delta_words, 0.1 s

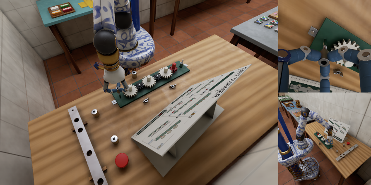R -121 501 364, -1 100 -3, 85 2 52, 13, tips 0 -15 132, 12 7 132, -12 7 132. Base. Camera 1423, -4 82 57, 100 5 0

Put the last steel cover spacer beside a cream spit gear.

R down 5 away 1 close 13t500503498i496497497m505496497 B500500500
